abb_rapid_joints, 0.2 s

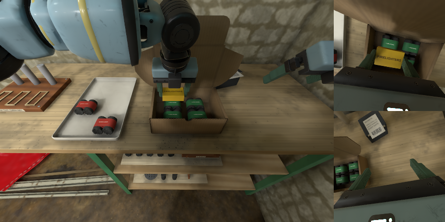R joints 136 65 -77 118 79 -86 49, 547 -314 1005, 57 3 -82, 5 -100 0, 110. L joints 145 11 -99 87 95 -83 78, 562 1 933, 27 0 -96, 4 -100 1, 69. Torso joints 295. Base. Head 3 46. Camera 228 4 1195, 69 4 -72, 5 -100 0
T_ROB_R: MoveAbsJ [136.4,65.4,-77.2,118.0,79.1,-86.3,49.2], vmax, fine, tool0;
T_ROB_R: g_MoveTo 110.0;
T_ROB_L: MoveAbsJ [144.7,11.2,-98.8,87.5,95.3,-82.7,77.9], vmax, fine, tool0;
T_ROB_L: g_MoveTo 68.6;
Set_torso [294.5];
Set_base [0.0,0.0,0.0];
Set_head [3.0,46.4];

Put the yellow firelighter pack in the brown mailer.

T_ROB_L: MoveAbsJ [143.5,11.4,-99.4,88.3,94.0,-81.6,78.6], vmax, fine, tool0;
T_ROB_L: g_MoveTo 66.7;
Set_base [0.1,-0.1,0.0];
Set_head [3.0,46.5];
